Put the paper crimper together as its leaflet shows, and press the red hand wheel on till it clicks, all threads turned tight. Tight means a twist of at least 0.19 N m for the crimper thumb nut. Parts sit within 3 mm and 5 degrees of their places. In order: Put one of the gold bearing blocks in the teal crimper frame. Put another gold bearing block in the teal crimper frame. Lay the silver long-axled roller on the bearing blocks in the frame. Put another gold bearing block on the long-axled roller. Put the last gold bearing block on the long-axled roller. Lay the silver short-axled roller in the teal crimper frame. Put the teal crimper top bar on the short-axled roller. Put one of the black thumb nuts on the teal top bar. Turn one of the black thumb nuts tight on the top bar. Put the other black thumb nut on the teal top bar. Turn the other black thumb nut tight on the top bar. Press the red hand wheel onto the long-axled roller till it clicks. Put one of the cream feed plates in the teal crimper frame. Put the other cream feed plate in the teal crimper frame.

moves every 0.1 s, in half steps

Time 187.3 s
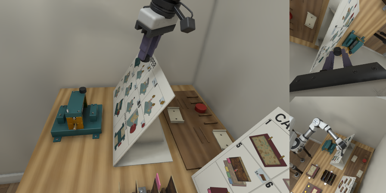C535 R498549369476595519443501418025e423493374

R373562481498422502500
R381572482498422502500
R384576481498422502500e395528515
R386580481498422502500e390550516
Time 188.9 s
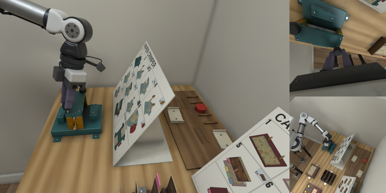C535 R441590360477595480565500424025e367509374

R500510498
R500512498
R500512500
R500510500
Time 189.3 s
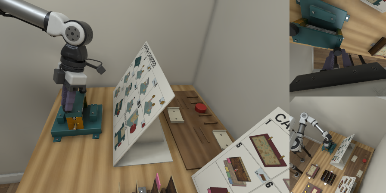C535 R440592360476595480565500424025e368510375

R500510500
hold
hold
R500502500500518500500
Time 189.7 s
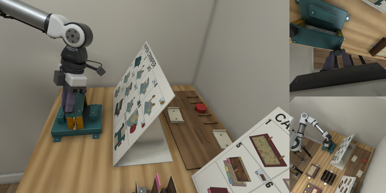C535 R440593360476595480565500424025e368511375

R500502500500540500500
R500502500500564498500
R500502500500578498500
R500502500500576500500
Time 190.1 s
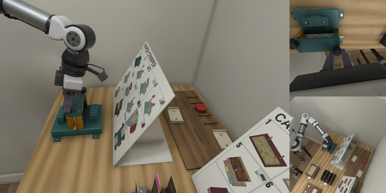C535 R440593360471595491531500405025e372511376

R500502500500564500500
R500502500500538500500
R500502500500516500513
hold
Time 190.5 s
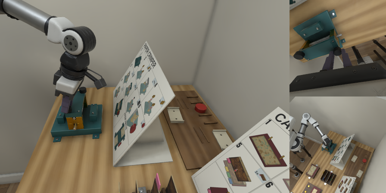C535 R440593360469595500501500400025e374510377

hold
hold
hold
hold
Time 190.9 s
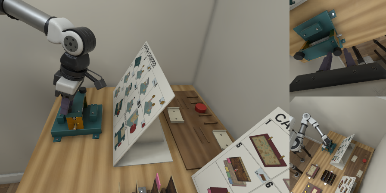C535 R440593360469595500501500400038e374510377

R500500500500496498500
R500500500500482498500
R500500500501464496500
R500500500501440492500
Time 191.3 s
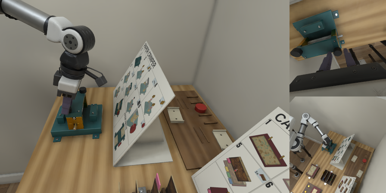C535 R440593360472596495518500402038e373510377

R500500498503420490500
R502500498505412491500e456506481
R502500500505410491500
R502500500507410491500
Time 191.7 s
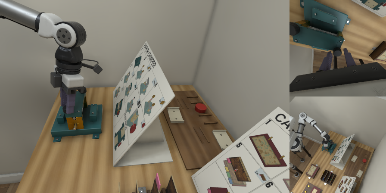C535 R441593360485598485572500431038e364511373

R502500500509410493500
R502500498509412495500
R500500500508412497500
R500500502510410499500e475482478
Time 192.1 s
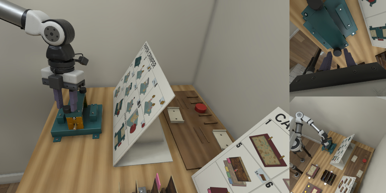C535 R441593360498599486599500487038e357508367

R500500500512410500500e474506484
R502500500512410502500e479510491
R500500500510410503500
R500500500509410505500e500504500
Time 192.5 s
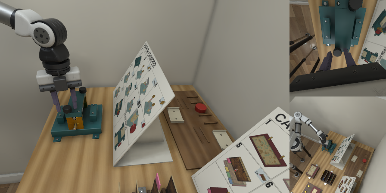C535 R441593360503600495587500549038e353507365

R500500500509414507500e503510507
R502500500507428505500
R500500500505448505500
R500502500502472502500
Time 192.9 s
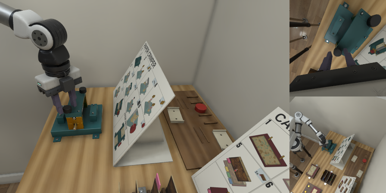C535 R441593360500600500557500582038e355507366

R500500500500490502500
hold
R500500500500500500500
R500500500500500500476
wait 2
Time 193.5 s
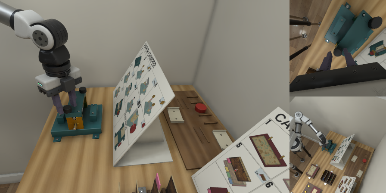C535 R441593360500600500555500584038e355507366

R498500502
hold
R500500500
R500500500500504500500
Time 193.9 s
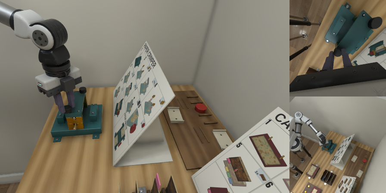C535 R441593360500600500555500584025e355507366

R500500500500528500500
R500500500500556500500
R500500500500582500500
R500500500500598498500e494518501
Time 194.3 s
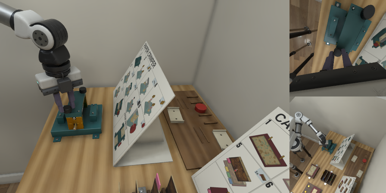C535 R441593360499600500580500560025e355508366

R500500500500606498500
R500500502500608498500
R500500502500610498500
R502500502500610498500
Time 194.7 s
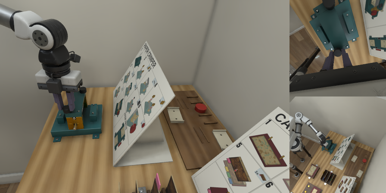C535 R441593360499600500599501488025e354511367

R502500500500608498500e494516501
R502500500500608498500
R502500500500610498500
R502500500500610498500
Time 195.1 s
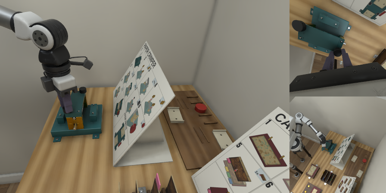C535 R440593360499600500563501422025e354513367

R502500500498608498500
R502500500498608498500
R502500500498608498500
R502500500498610498500e494520501
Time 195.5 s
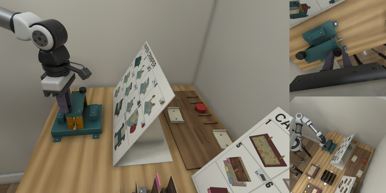C535 R440593360499600500491500400025e353515367

R502500500498610498500
R502500498498608498500
R502500498500608498500
R502500498500610500500
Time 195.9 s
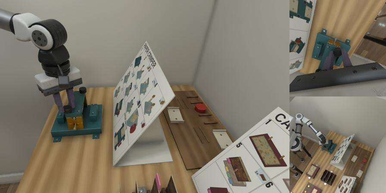C535 R440593361500600500424500435025e352518367

R502500498500610500500
R502500498500608500500e498512502
R502500498500608500500
R500500498500610498500
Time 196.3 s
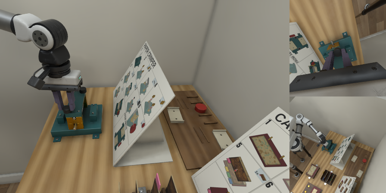C535 R441593361500600500400500506025e352520368

R500500498500610498500
R500500498500610500500
R500500498500608500500
R500500498500606500500
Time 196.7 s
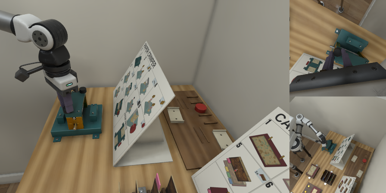C535 R441594361500600500433500574025e352521368

R500500500500594500500
R500500500500576500500
R500500500500544500500
hold
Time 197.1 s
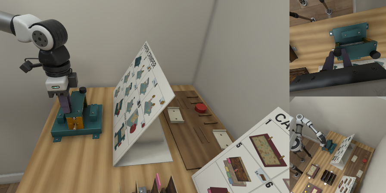C535 R441594360500600500479500598025e352521368

hold
R500500500500500500500
R500500500500500500511
R500500500500498500500
R500500500500492500500
R500500500500472500500e498508502
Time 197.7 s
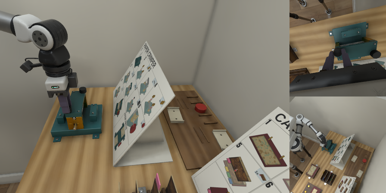C535 R441594360500600500478500598030e352521368

R500500500498446500500
R500500500498420500500
R500502500500402500500
R500500500500394502500
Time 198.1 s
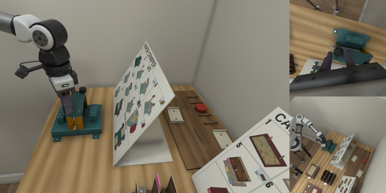C535 R441594360500600500433500574036e352522368

R500500500500390502500
R500500500500390500500
R500500500500390500500
R500500500500390500500
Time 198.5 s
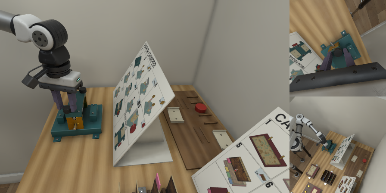C535 R441594360500600500400500506036e352520368

R500500500500390500500
R500500500500392500500
R500500500498392500500
R500500500498390500500
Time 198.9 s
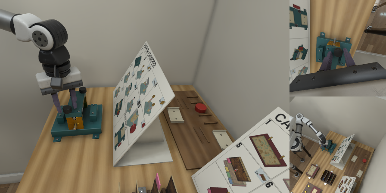C535 R441594360500600500424500435036e352518368

R500500500500390500500
R500500500500390500500
R500500500500390500500
R500500500500390500500
